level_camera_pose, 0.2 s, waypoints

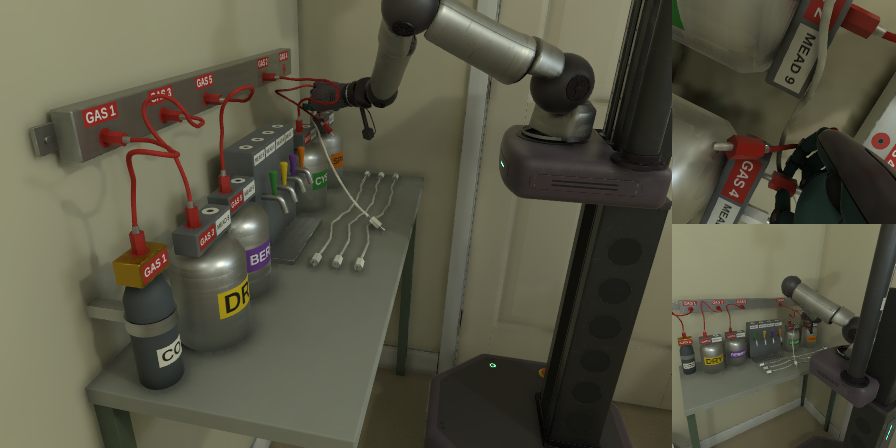R -51 275 1396, -27 25 93, -96 -1 -28, 3, tips 16 33 107, 18 58 108, 6 45 63, -10 43 56, -22 42 51. Base. Camera 508, 0 41 91, 100 0 0
R487569599473525593404499472003t500500500i500500500m500500500r500500500l500500500 B500500500

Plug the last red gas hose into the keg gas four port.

R487569599473525593404499472000t505527481i506475481r501500499
